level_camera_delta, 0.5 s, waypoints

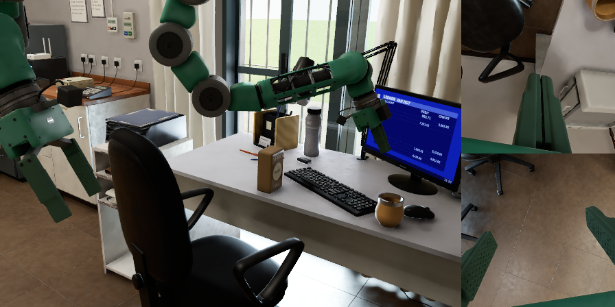R -218 260 557, 46 88 -13, -6 -12 -99, 104. L 422 364 1072, 41 89 -21, 64 -12 76, 0. Camera 1332, 0 32 95, 100 -1 0

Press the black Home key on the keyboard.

R500500500500500500500 L515534664558529492501
